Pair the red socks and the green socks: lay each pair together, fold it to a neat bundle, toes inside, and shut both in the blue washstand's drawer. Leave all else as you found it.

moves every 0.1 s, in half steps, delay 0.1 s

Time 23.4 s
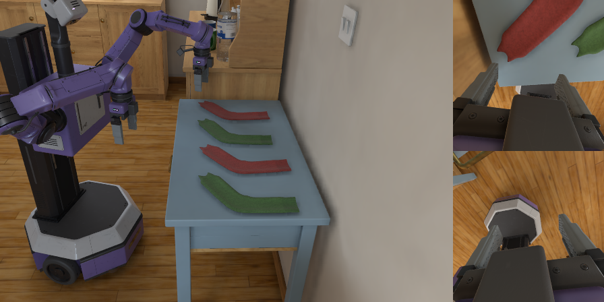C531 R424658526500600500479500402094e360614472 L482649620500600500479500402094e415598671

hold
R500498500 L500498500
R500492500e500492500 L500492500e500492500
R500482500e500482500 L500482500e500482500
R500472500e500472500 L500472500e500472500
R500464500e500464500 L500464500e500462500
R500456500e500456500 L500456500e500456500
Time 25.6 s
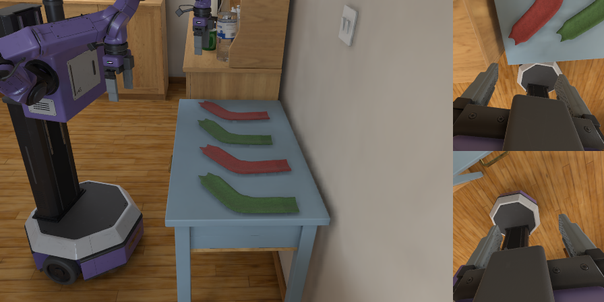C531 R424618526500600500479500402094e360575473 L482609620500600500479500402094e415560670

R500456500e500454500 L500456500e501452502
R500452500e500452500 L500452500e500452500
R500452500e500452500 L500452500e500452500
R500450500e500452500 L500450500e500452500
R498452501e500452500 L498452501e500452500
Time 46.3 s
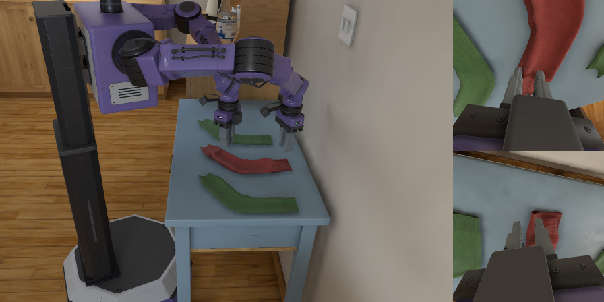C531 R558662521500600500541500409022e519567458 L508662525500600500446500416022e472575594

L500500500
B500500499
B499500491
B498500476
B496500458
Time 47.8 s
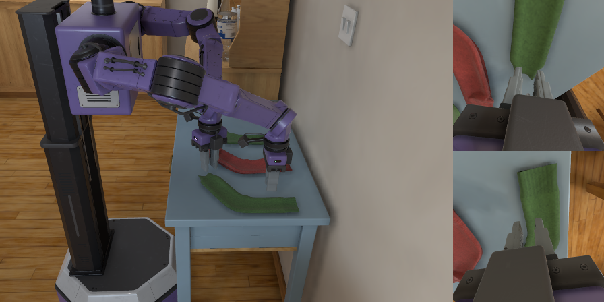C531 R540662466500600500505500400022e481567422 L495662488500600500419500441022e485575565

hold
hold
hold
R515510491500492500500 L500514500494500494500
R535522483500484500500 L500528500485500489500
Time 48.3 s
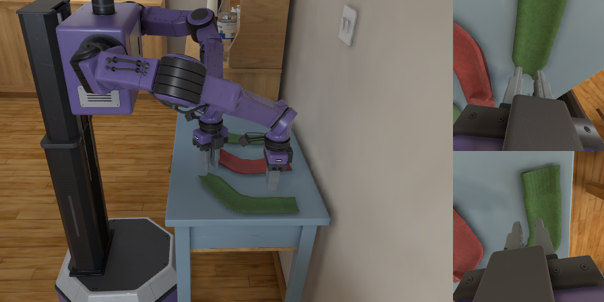C531 R541662467500600500506500400022e482567422 L495663489501600499419500441022e486575566

R552534476500478500500 L500540500479500485500
R558538472500474500500 L502544498479500485500
R552538474500476500500 L500538498485500489500
R541536479500480498500 L498530500e502516506
R523532488 L498524500
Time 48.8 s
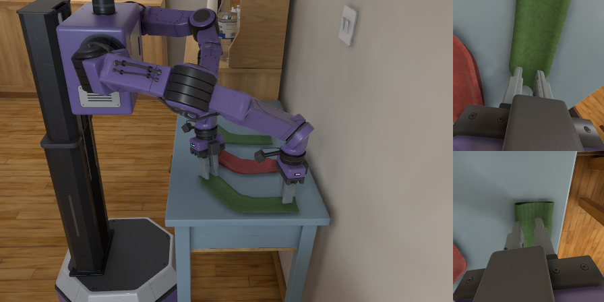C531 R552671461499600500524500403022e487575428 L496671489510599487419500441022e487576569

R512530493 L498520500
R504518498 L500512500
hold
hold
R500508500500500502490 L500508500500500500490
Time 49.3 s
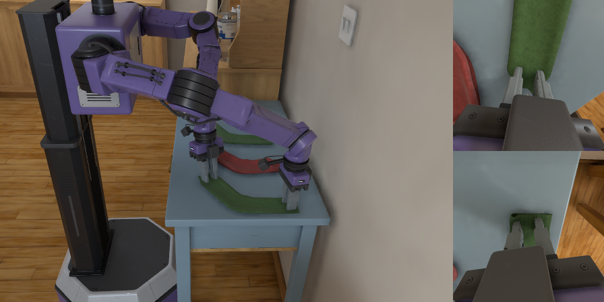C531 R554674460501600500526500403022e488577429 L495673489511598486419500441022e487578569

R500510500500500502490 L500510500500500500490
R500508500500500500490 L500508500500500500490
R500508498500500500494 L502508502500500500494
R500506498500500500494 L502506502500500500495
R500502498 L502502502
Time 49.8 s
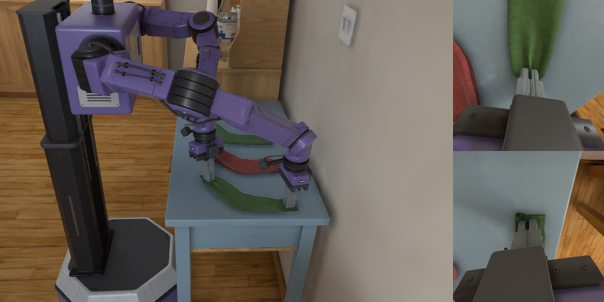C531 R554674461501600500526500403004e488577429 L495673489511598486419500441003e487578569

R500488498 L502486500
R500470498e491486489 L502468500
R500450500e489482485 L500450500
R498444502 L498446500
R498458502 L498462500
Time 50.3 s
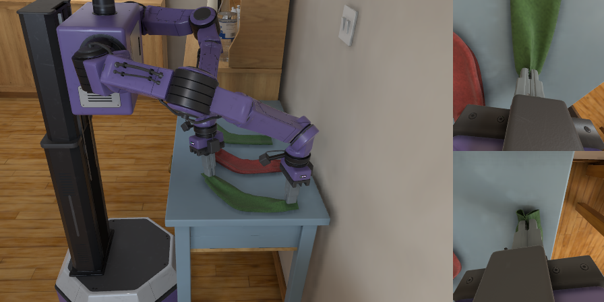C531 R554667460501600500526500403004e486574427 L495666489511598486419500441003e487573571

L500482500
hold
hold
hold
hold
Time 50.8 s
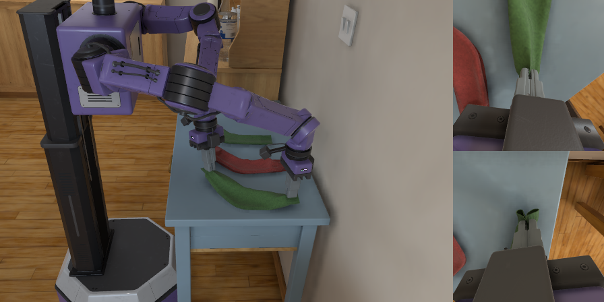C531 R554664460500600500526500403004e486573426 L495664489511598486419500441003e487571571

R497478510 L501478508
R493456521 L503456516e504476528
R489430539 L506430530e505462544
R482422557 L503422548500502502500
R480432586500500498500 L497434574504502504500
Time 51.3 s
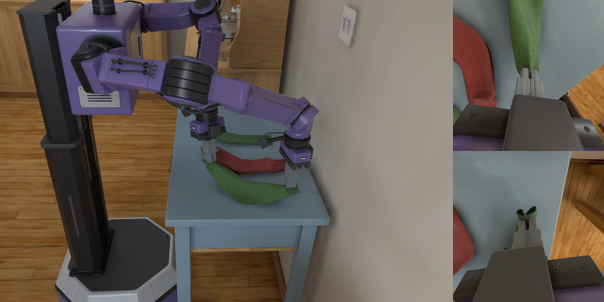C531 R552654466501600500526500403004e485567426 L496653493511598486419500441003e488565578

R477454606502502496500e512468529 L491456599506502504500e498456588
R478478620502502494500e521478541 L486480617508502505500e497468598
R479492624501502492500e526486550 L483494626506502506500e493478605
R479498628501502492500e528486560 L481502628508502505500e487482603
R477500628503502492500e529488566 L479504628508502505500e479484604
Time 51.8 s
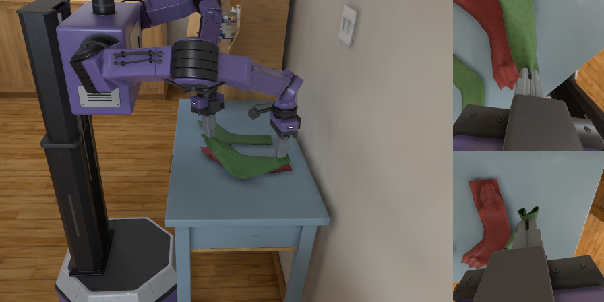C531 R547648492506600501524499403004e490561436 L493648518507599490418500443003e486557600

R477500628503502492500e527488572 L481504628508502505500e471488604
R477500626503502492500e526490578 L481504628508502505500e465490605
R477500626503502492500e522492583 L481504628508502505500e457494605
R479500626503502492500e520494587 L481504628508502505500e449498604
R479500626503502492500e515498591 L481504628508502505500e441502602
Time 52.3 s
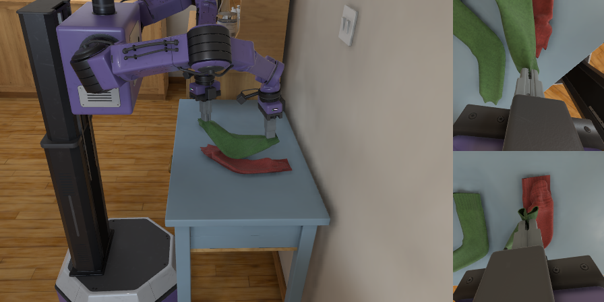C531 R542648521512599502523500403004e495559455 L489648547504600495417500444003e478556624

R479502624503502492500e511502593 L481504626508502505500e433506601
R482514612502502494500e508512590 L484516615508502505500e434516589
R487528597502502494500e506524584 L489530599506502506500
R499550568 L499552572
R507566544 L507568546
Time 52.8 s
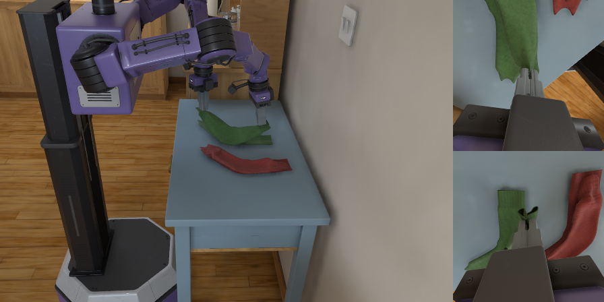C531 R538653546517599503521499402004e497563475 L486653571500600499416500445003e465560643

R516576527 L512578531
R520576521 L514578527
R521568519e502560530 L514566525e504538506
R521554517 L512554523
R519542515 L512540521
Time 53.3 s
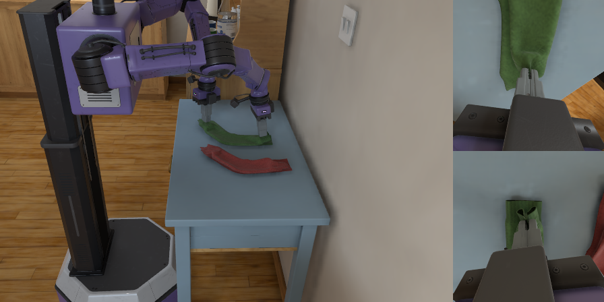C531 R542668551517599503521500402004e498575484 L489669578500600500416500445003e466568644

R519534511 L509532517
R511522507 L505520512
hold
L500504502
hold
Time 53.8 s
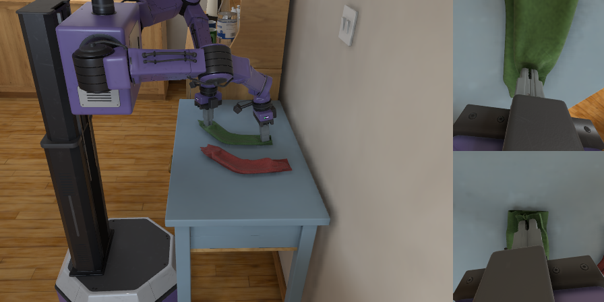C531 R545673553517598503521500402004e497580487 L491673580500600500416500445003e466571645

hold
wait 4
R500502500500500500518 L500504502500500500519
hold
hold
hold
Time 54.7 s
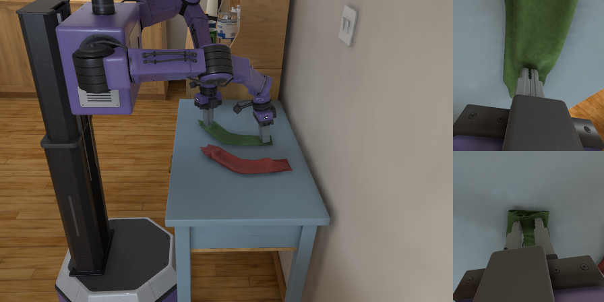C531 R545673553517598504521500402022e497580487 L491673580500600499416500445005e466571645

hold
L500502500
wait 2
R502500498 L500494500
R502492498 L500474500
R500482498 L500458500502502500500
R498470500 L498450504500504500500e477478516
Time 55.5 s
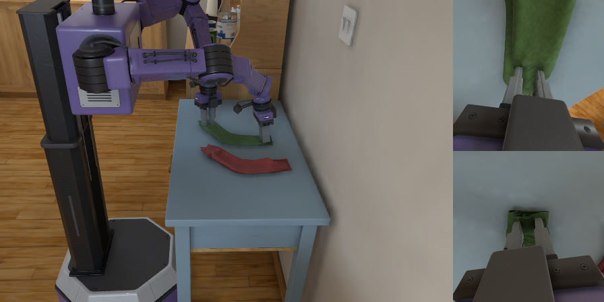C531 R545672553517598503521500402022e497579487 L491671580500600500416500445022e465568645

R494462498 L496458506500512500500e477486516
R490460495 L496474506500524498500e481498513
R479466491498496502500 L498490504500536496500
R465476486496490502500 L500498502500542496500
R453484481494484502500e502470474 L500498502500544496500
